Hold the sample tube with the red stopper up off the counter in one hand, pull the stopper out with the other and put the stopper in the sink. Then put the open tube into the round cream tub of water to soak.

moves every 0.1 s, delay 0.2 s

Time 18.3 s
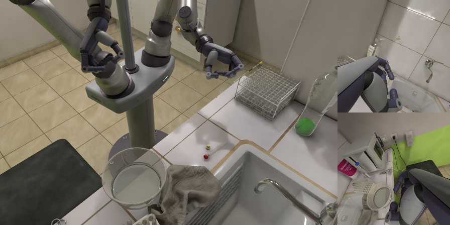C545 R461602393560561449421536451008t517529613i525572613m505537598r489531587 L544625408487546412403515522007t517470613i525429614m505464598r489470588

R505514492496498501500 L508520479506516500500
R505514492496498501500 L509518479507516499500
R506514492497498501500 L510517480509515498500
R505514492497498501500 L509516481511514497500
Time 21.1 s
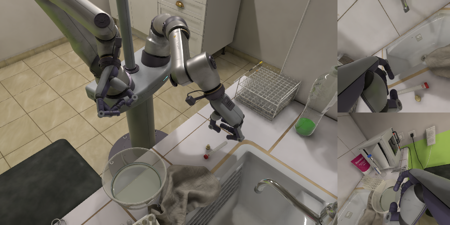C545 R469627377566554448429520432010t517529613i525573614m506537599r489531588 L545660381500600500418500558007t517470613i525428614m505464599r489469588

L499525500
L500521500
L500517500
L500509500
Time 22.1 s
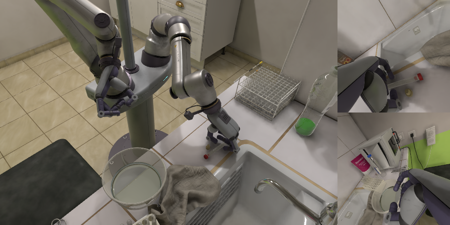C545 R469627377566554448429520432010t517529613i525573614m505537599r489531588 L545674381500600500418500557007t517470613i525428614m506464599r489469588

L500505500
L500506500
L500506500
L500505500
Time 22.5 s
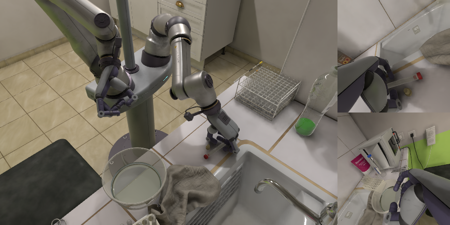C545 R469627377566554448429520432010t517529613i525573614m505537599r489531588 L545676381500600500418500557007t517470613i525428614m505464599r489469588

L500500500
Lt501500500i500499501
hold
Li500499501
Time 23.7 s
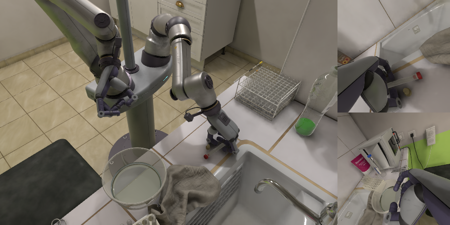C545 R469627377566554448429520432010t517529613i525573614m505537599r489531588 L545676381500600500418500557003t518467613i525431614m505464599r489469588

Li500504501
Lt500498500i500504501
Lt500497500i500504501
Lt500496500
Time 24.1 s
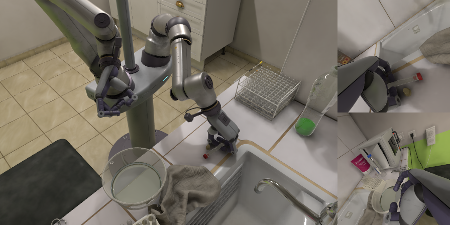C545 R469627377566554448429520432010t517529613i525573614m506537599r489531588 L545676381500600500418500557000t518464613i524437614m506464599r489469588

Lt500499499i500501499m500500499r500500499
Lt500497497i500503497m500502495r500501495
Lt501495496i500506495
Lm500502495r500501495
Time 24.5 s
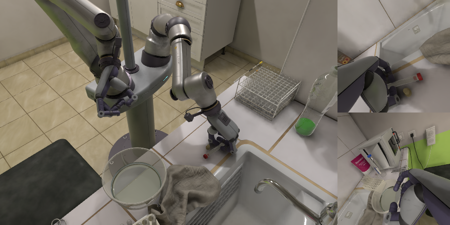C545 R469627377566554448429520432010t517529613i525573614m505537599r489531588 L545676381500600500418500557000t517462613i524439614m506464598r489469588

L500498500t501494497i500507497m500502495r500501495
L500494500m500502495r500501495
L500487500m500502495r500501495
L500483500m500501495r500501495
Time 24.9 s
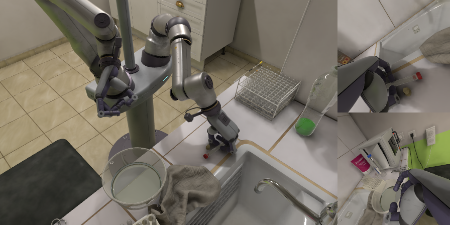C545 R469627377566554448429520432010t517529613i525573614m506537599r489531588 L545676381500600500418500557000t518461613i524439613m506466592r489471582

L500488500m500501495r500501495
Lm500501495r500501495
Lm500501495r500500495
hold
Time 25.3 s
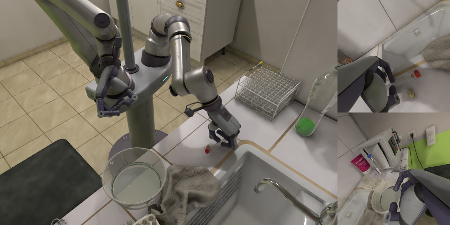C545 R469627377566554448429520432010t517529613i525573614m505537599r489531588 L545671381500600500418500557000t518461613i524440614m506468586r489472576

R501501500 L500499499500501499500t501493495i500508495m500500497
R507505499499497497500 L502495496499505498500t501492494i499509494m500499497
R514511499498494495500 L503491492498509496500
R517515499498493494500 L503488489498512495500t501491494
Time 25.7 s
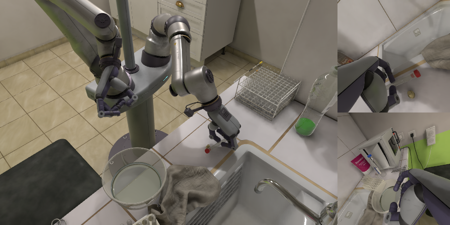C545 R470627377566554448429520432010t517529613i525573614m506537599r489531588 L545671381500600500418500558000t518461613i524440614m506469581r489472571

R518516499498492493500 L503486487497515494500
R517516499499492492500 L504485487496516493500
R516515499500492492500 L503486488496516494500
R517513499501491493500 L502487489497516494500
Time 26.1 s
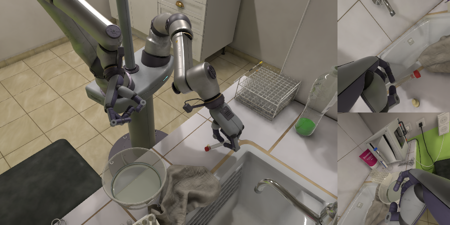C545 R478633376577545455441525423010t517529613i525573614m506537599r489531588 L547665376509600495432509573000t517460613i524440613m505468579r489472571

R518512500501490493500 L503486489496516493500
R519511500503490492500 L503486489495516493500
R522510501505490493500 L503486490495517494500
R523508500506489494500 L503486491495517493500
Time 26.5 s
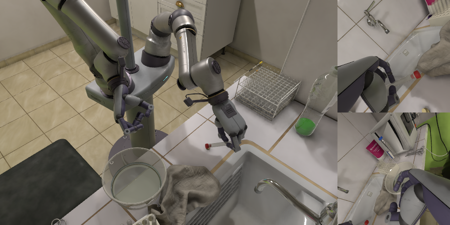C545 R486639377587536467456532416010t517529613i525573614m506537599r489531588 L548659370517598487454520586000t517460613i524440613m506468579r489472571

R523507500508489494500 L502487492495516493500
R523507500509490496500 L502487493494516493500
R523506500509491498500 L503487493493516493500
R524506499510491499500 L502488494493516492500
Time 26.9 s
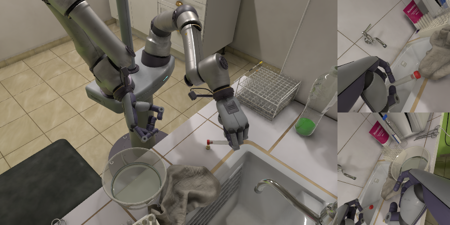C545 R497642377594530486473544414010t517529613i525573614m505537599r489531588 L549653366522594475479530593000t517460613i524440613m505468579r489472571

R522505497510491500500 L501488495493516492500
R522504496510491502500 L502488496492516493500
R521503495511492504500 L500489497492515493500
R520501495511494505500 L500490498492515492500
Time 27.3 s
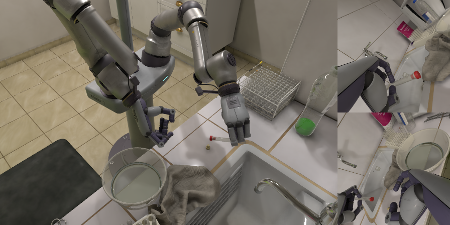C545 R507645377595530504485557419010t517529613i525573614m506537599r489531588 L550647363526588459506541591000t517460613i524440613m506468579r489472571

R520499495510494506500 L498491499492515492500
R520498496509495508500 L498492500492514492500
R520498498509496509500 L497492501491515492500
R520498500509498510500 L497493502491514492500
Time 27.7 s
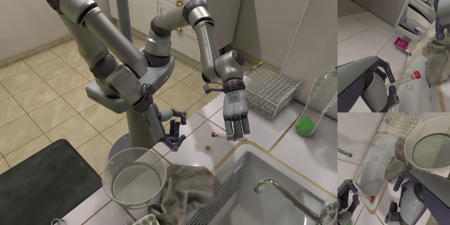C545 R515645376592535517488567427010t517529613i525573614m506537599r489531588 L550643361525580445528548583000t517460613i524440613m505468579r489472571

R520498501508499511500 L497494502491514492500
R519498502506501511500 L496494503491513493500
R519499503504502511500 L498496503491511493500
R516499504501503509500 L498496502492509494500
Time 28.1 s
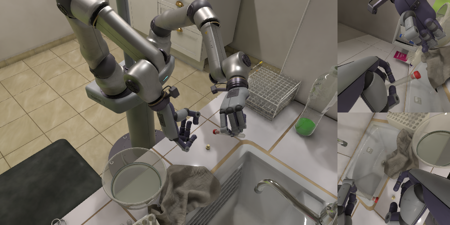C545 R524644376584547527478574437010t517529613i525573614m505537599r489531588 L548638361520567428554553565000t517460613i524440613m505468579r489472571

R514500503500504507500 L499498502494506495500
R511500502499504505500 L499498502495504496500
R508500501499503503500 L499498501497503498500
R504499501499501501500 L499499500499502499500
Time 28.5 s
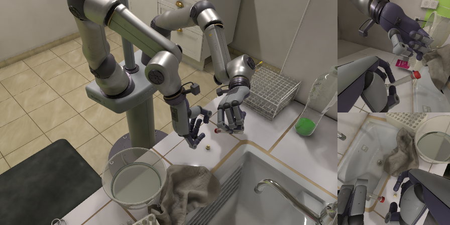C545 R531645377578557524465572440010t517529613i525573614m505537599r489531588 L547636362517557419566554552000t517460613i524440613m506468579r489472571

hold
hold
hold
R506501498500501499500
R512502497499501498500
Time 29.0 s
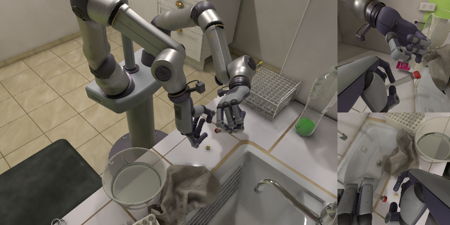C545 R532645377578559522463571440010t517529613i525573614m505537599r489531588 L547636362516555418568554549000t517460613i524440613m505468579r489472571

R514504498499501498500
R512505499500501498500
R511506500
R508505501
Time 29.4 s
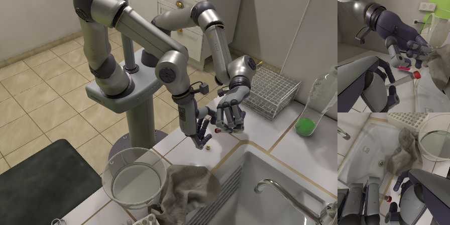C545 R536645376579558520464571440010t517529613i525573614m505537599r489531588 L547636362516555418568554550000t517460613i524440613m506468579r489472571

R505503501 Lt502491493i499508496
hold
hold
hold
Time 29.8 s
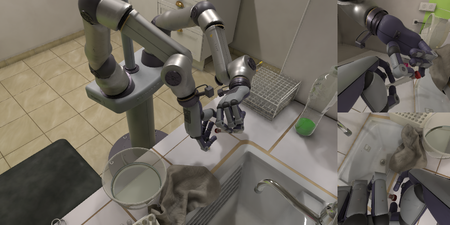C545 R540647377580557520464572440010t517529613i525573614m506537599r489531588 L547636362516555418568554550000t517460613i524440613m505468579r489472571

R499499500
Rt500502500i500497500
R499499500t500505500i500495500
hold
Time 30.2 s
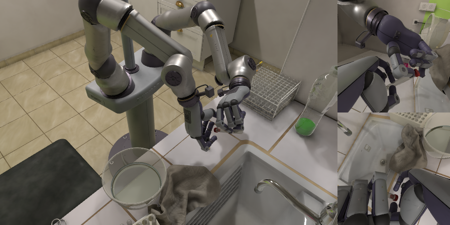C545 R540647377580557520464572440010t517529613i525573614m506537599r489531588 L547636362516555418568554550000t517460613i524440614m506468579r489472571

Rt500504500i500495500
Ri500495500
Rt500502500i500495500
Rt500502500i500495500
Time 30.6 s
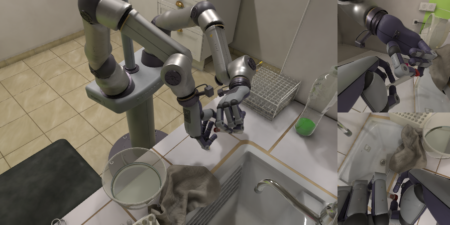C545 R540647377580557520464572440003t517533613i525568614m505537599r489531588 L547636362516555418568554550000t518460613i524440614m506468579r489472571

Rt500503500i500495500
Rt500501499i500498499
Rt501507496i500493494m500498496r500499496
Rt502512493i499489490m500498495r500498495
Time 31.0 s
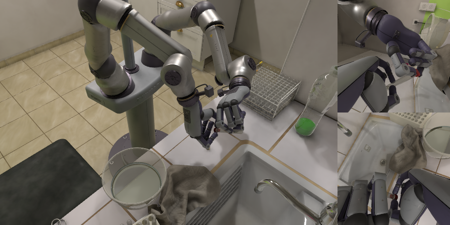C545 R540647377580557520464572440000t517535613i524563614m505537599r489531588 L547636362516555418568554550000t518460613i524440614m506468579r489472571

Rt502513493i499488490m500498495r500498495
Rt502514493i499486491m500498495r500499495
Rt502514493m500498495r500499495
Rm500498495r500499495
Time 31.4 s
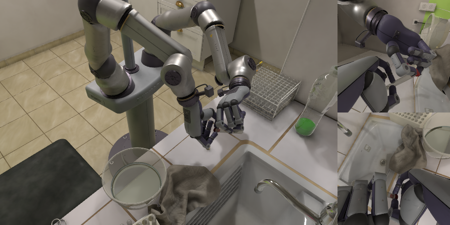C545 R540647377580557520464572440000t517537612i524562613m506535594r489529584 L547636362516555418568554549000t518460613i524440614m506468579r489472571

Rt502514492m500498495r500499495
Rm500499495r500499495
Rt503516490i499484489m500499495r500499495 Lt501489492i499511493
R500501500t503518488i499483487m500499495r500500495 Lt503483488i499516488m500500501
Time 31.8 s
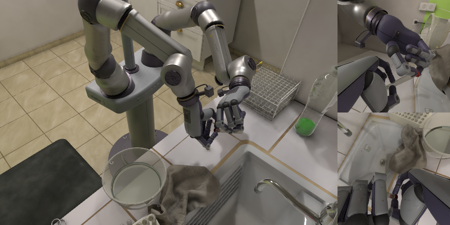C545 R540647377580557520464572440000t517538613i524562614m505532589r489528579 L547636362516555418568554549000t518460613i524440614m505468579r489472571

R499502501m500499495 Lt503482487i499517487
R498503502m500500496r500501497 Li499516488
R497504503 Lt503481486
R496505504 L501499500
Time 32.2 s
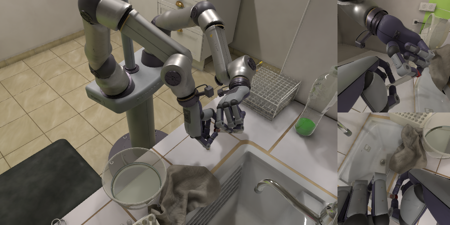C545 R540647377580557520464572440000t517538614i524561614m506531583r489527572 L547636362516555418568554549000t517460613i524441613m505468579r489472571

R496506505
R495507506
R494509507
R495506506
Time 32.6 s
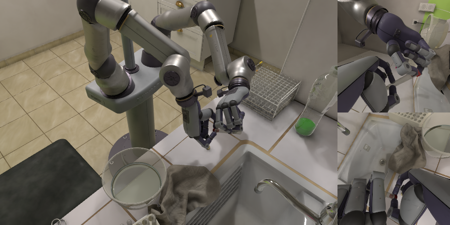C545 R539648378580556520465572440000t518538614i524561613m505531580r489528570 L546637362516555418568554549000t518460613i524441613m505468579r489472571

R496505505
R498503503
hold
L500500500
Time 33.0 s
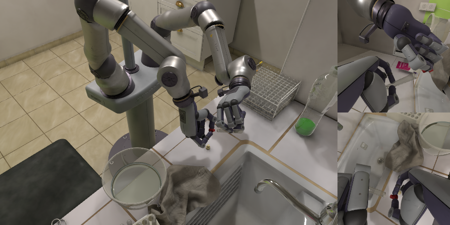C545 R537651380580557520464572440000t516538614i524561613m505531580r489528570 L547636362516555418568554549000t516460613i524441613m506468579r489472571

hold
R500500499499499500500t504517488i499485489m500501499 L502499501t504483487i499514490m500500499
R500503496498496502500t503514490i499487492 L511496506499499500500t504486489i499512493
R502506491496492504500t503512491i499489493 L521492511499498501500t503488490i499510494
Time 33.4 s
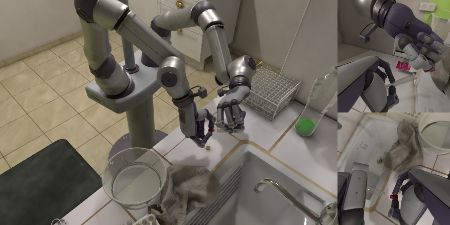C545 R537652381580557520464572440000t516538614i524561613m505531580r489528570 L547636362516555418568554550000t516460613i524441613m506468579r489472571

R510508485493488505500t503511492i499490494 L527490516t503489491i499509495
R520508479491486505500t503510492i499490494 L528488520500498502500t503490491
R529508477490486505500i499491495 L526489521500498503500t503490492i500508496
R533507477489486504500t502509493 L520488520500498502500t502491492
